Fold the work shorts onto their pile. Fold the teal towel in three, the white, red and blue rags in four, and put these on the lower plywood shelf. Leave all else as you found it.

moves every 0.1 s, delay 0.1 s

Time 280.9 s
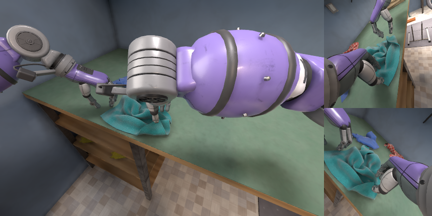C542 R500570322501600505513494599029t515525625i521569625m504569625r488569622e572530289 L454574338503600501403503475028t515474625i521432626m504432625r487431622e388537274 E510542

hold
R500505500 L500504500
R500510500502500500500 L500508500
R500513500503500500500 L500510500
R500515500503500499500 L500512500
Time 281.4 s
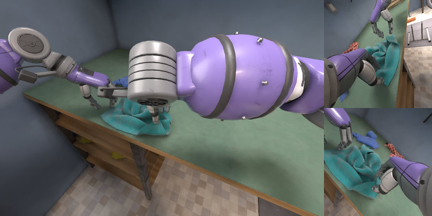C542 R500573322501600507513493599029t515525625i521569625m504569625r488569622e572532289 L454576338503600501403503475028t515474625i521432626m504432625r487431622e387537274 E510542

R499516500503500499500 L500512501
R499516500503500500500 L500512501
R500514500503500500500 L500511500
R500512500503500500500 L500509500
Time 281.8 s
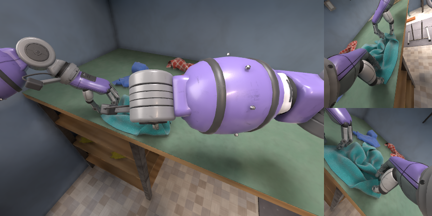C542 R500579322502599511513489599029t515525625i521569625m504569625r488569622e572535289 L454580338503600501403503475028t515474625i521432626m504432625r487431622e387538274 E510542

R500507500
R500503500 L500502500
Rt500501500
hold
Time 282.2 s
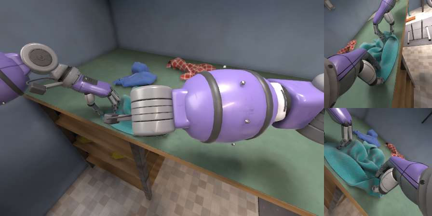C542 R500582322501599514513486598029t515525625i521569625m504569625r488569622e572537289 L454583338503600501403503475028t515474625i521432626m504432625r487431622e387539274 E510542

hold
R500501500 L500501500
Rt499500499 L500502500
R500502500 L500502500
L500502500
R500501501t499500500 L500502501
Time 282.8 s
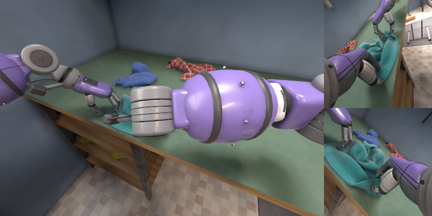C542 R500582322502599513513487598028t515525624i521569625m504569625r488569622e572537289 L454584338503600501403503475028t515474625i521432626m504432625r487431622e387539274 E510542

R500501501t500503500i500498500m500499500r500495500 L500503501
Rt501509498i500494499m500497499
R500502500t501516496i500491498m500495499r500495500
Rt501512497r500497500 L500502500t499501499m499500500
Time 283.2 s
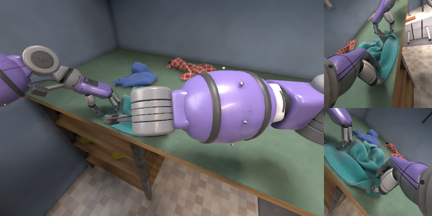C542 R500583322502599513513487598021t516530623i521565625m504567625r488565622e572537289 L454584338503600501403503475028t516474625i521432625m504432625r487431622e387539274 E510542

R500501501t500504500i500498500m500498500r500497500
R500501501t500497502r500497500
Rt499495502i500501501
Rm500499500r500497500 Li500499500
R500501500
